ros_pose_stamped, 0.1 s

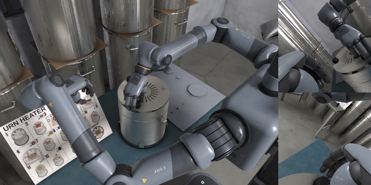R 429 199 287, 1 0 -100, -22 98 0, 37, tips 17 19 124, 26 73 125, 6 73 124, -13 40 66. L 523 367 373, 10 -33 -94, -26 90 -34, 20, tips 17 -29 123, 25 -65 125, 6 -65 124, -14 -66 121. Base. Camera -51 625 991, 52 -48 -70, -67 -74 0
right_pose: {position: {x: 0.4290, y: 0.1993, z: 0.2866}, orientation: {x: -0.109, y: 0.994, z: -0.001, w: 0.007}}
right_gripper: {position: 0.0369}
right_thumb: {thumb_x: 0.0169, thumb_y: 0.0195, thumb_z: 0.1237}
right_index: {index_x: 0.0259, index_y: 0.0726, index_z: 0.1247}
right_middle: {middle_x: 0.0056, middle_y: 0.0732, middle_z: 0.1240}
right_ring: {ring_x: -0.0131, ring_y: 0.0403, ring_z: 0.0665}
left_pose: {position: {x: 0.5226, y: 0.3667, z: 0.3732}, orientation: {x: -0.140, y: 0.975, z: -0.173, w: 0.026}}
left_gripper: {position: 0.0197}
left_thumb: {thumb_x: 0.0168, thumb_y: -0.0285, thumb_z: 0.1233}
left_index: {index_x: 0.0251, index_y: -0.0649, index_z: 0.1249}
left_middle: {middle_x: 0.0056, middle_y: -0.0645, middle_z: 0.1244}
left_ring: {ring_x: -0.0142, ring_y: -0.0655, ring_z: 0.1211}
base: {forward: 0.0000, left: 0.0000, turn_left: 0.000}

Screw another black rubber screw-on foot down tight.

right_pose: {position: {x: 0.4284, y: 0.1986, z: 0.2864}, orientation: {x: -0.326, y: 0.945, z: -0.005, w: 0.001}}
right_gripper: {position: 0.0315}
right_thumb: {thumb_x: 0.0161, thumb_y: 0.0198, thumb_z: 0.1236}
right_index: {index_x: 0.0249, index_y: 0.0646, index_z: 0.1247}
right_middle: {middle_x: 0.0056, middle_y: 0.0672, middle_z: 0.1250}
right_ring: {ring_x: -0.0133, ring_y: 0.0407, ring_z: 0.0662}
left_pose: {position: {x: 0.5231, y: 0.3671, z: 0.3727}, orientation: {x: -0.140, y: 0.974, z: -0.174, w: 0.026}}
left_gripper: {position: 0.0201}
left_thumb: {thumb_x: 0.0166, thumb_y: -0.0277, thumb_z: 0.1238}
left_index: {index_x: 0.0247, index_y: -0.0648, index_z: 0.1251}
left_middle: {middle_x: 0.0056, middle_y: -0.0647, middle_z: 0.1245}
left_ring: {ring_x: -0.0146, ring_y: -0.0654, ring_z: 0.1212}
